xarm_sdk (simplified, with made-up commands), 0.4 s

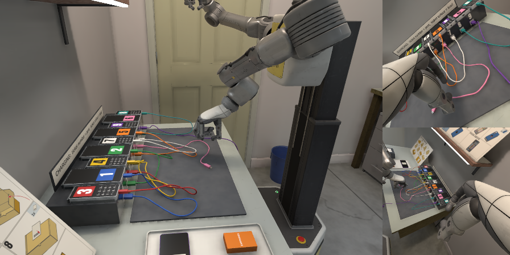R 477 -168 519, -13 12 -98, 72 69 -1, 12, tips 16 31 122, 18 71 124, 7 47 80, -11 44 71. L 445 311 71, 5 0 -100, -100 -5 -5, 12, tips 16 -30 122, 18 -71 123, 7 -47 80, -11 -44 71. Base. Camera 516 1117 487, -1 -91 -41, -100 1 0
right.set_servo_cartesian([477.5, -168.1, 519.4, -179.7, -10.1, 133.9])
right.set_gripper_position(101)
right.move_thumb(16.4, 30.8, 122.2)
right.move_index(17.9, 71.4, 123.9)
right.move_middle(7.1, 47.3, 80.0)
right.move_ring(-10.7, 43.7, 70.8)
left.set_servo_cartesian([445.1, 311.4, 70.6, -177.4, -0.2, -87.1])
left.set_gripper_position(100)
left.move_thumb(16.4, -30.3, 122.0)
left.move_index(18.0, -71.0, 123.5)
left.move_middle(7.2, -46.5, 79.8)
left.move_ring(-10.6, -43.5, 70.9)
base.move(0.0, 0.0, 0.0)

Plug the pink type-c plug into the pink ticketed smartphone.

right.set_servo_cartesian([477.7, -168.7, 519.2, -179.7, -10.2, 133.9])
right.set_gripper_position(97)
right.move_thumb(16.5, 30.1, 122.2)
right.move_index(17.9, 71.3, 123.8)
right.move_middle(7.1, 47.0, 79.6)
right.move_ring(-10.8, 43.9, 70.6)
left.set_servo_cartesian([448.4, 319.2, 91.4, -178.1, 0.2, -53.2])
left.set_gripper_position(97)
left.move_thumb(16.6, -29.8, 122.3)
left.move_index(18.0, -70.7, 123.4)
left.move_middle(7.2, -46.6, 80.0)
left.move_ring(-10.6, -43.5, 71.0)
